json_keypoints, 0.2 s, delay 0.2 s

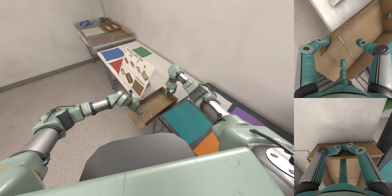R 618 -304 842, -3 -2 -100, -100 6 2, 2, tips 0 -6 145, 5 2 146, -13 8 146. L 513 -36 862, 25 -46 -85, 39 -76 53, 77, tips 0 46 147, 41 -23 147, -40 -23 147. Base. Head -10 52. Camera 100 -13 1500, 60 -11 -79, -17 -98 0
{"right": {"points": [620.9, -302.5, 961.9, 628.9, -305.1, 841.7, 606.7, -303.7, 842.2], "thumb": [0.0, -5.8, 145.2], "index": [5.4, 2.0, 145.9], "middle": [-13.3, 8.3, 145.6]}, "left": {"points": [483.4, 20.2, 963.9, 531.7, -72.1, 887.2, 494.1, 1.0, 836.4], "thumb": [0.0, 45.9, 146.8], "index": [41.1, -23.3, 146.8], "middle": [-39.9, -22.8, 146.7]}, "base": [0.0, 0.0, 0.000], "head": [-0.175, 0.908]}

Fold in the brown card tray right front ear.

{"right": {"points": [620.2, -302.6, 957.7, 642.8, -306.5, 837.1, 590.9, -303.2, 838.5], "thumb": [0.0, 18.9, 127.0], "index": [-25.7, -15.5, 115.4], "middle": [19.5, -11.0, 119.6]}, "left": {"points": [469.1, -19.1, 963.5, 517.1, -111.3, 886.6, 479.6, -38.7, 836.2], "thumb": [0.0, 46.1, 146.8], "index": [39.9, -22.6, 146.7], "middle": [-40.2, -22.9, 146.7]}, "base": [-0.1, -0.1, 0.000]}
